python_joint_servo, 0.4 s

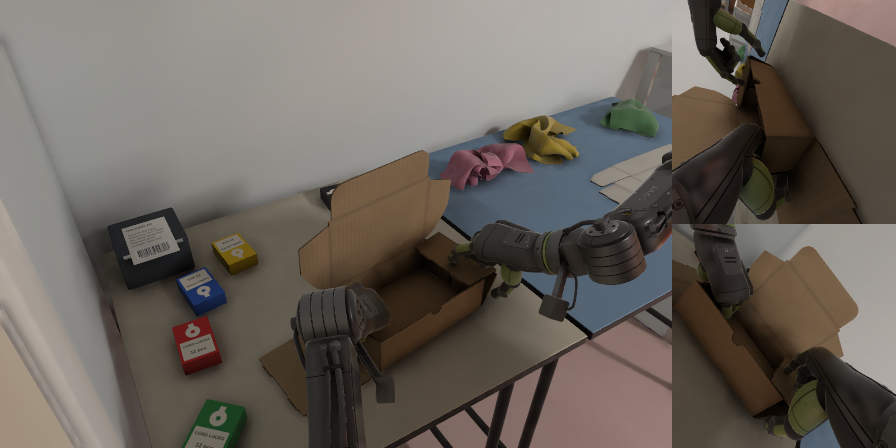R joints 82 26 -100 121 16 -83 81, 478 -11 59, 42 -7 -91, 86 36 37, 43, tips 15 8 124, 15 88 125, 6 43 74, -10 41 66, -21 39 59. L joints 31 38 -25 102 63 -69 -63, 529 198 1, 49 9 -87, -14 99 2, 0, tips 10 -33 109, 20 -45 105, 7 -46 63, -10 -43 53, -22 -42 50. Torso joints 284. Base. Camera 70 495 616, 69 -42 -59, -54 -84 -3
right.servo_j([1.423, 0.445, -1.751, 2.110, 0.280, -1.443, 1.414])
right.gripper.move(0.043)
right.move_thumb(0.015, 0.008, 0.124)
right.move_index(0.015, 0.088, 0.125)
right.move_middle(0.006, 0.043, 0.074)
right.move_ring(-0.010, 0.041, 0.066)
right.move_little(-0.021, 0.039, 0.059)
left.servo_j([0.542, 0.670, -0.444, 1.774, 1.103, -1.204, -1.101])
left.gripper.move(0.000)
left.move_thumb(0.010, -0.033, 0.109)
left.move_index(0.020, -0.045, 0.105)
left.move_middle(0.007, -0.046, 0.063)
left.move_ring(-0.010, -0.043, 0.053)
left.move_little(-0.022, -0.042, 0.050)
torso.move(0.284)
base.move(0.000, 0.000, 0.000)

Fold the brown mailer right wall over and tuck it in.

right.servo_j([1.483, 0.576, -1.809, 2.122, 0.294, -1.128, 1.248])
right.move_thumb(0.015, 0.007, 0.124)
right.move_index(0.016, 0.086, 0.125)
right.move_ring(-0.010, 0.041, 0.065)
left.servo_j([0.532, 0.658, -0.448, 1.715, 1.137, -1.201, -1.128])
left.move_thumb(0.020, -0.055, 0.094)
left.move_index(0.023, -0.034, 0.096)
left.move_middle(0.006, -0.045, 0.063)
left.move_ring(-0.010, -0.043, 0.055)
left.move_little(-0.021, -0.041, 0.051)
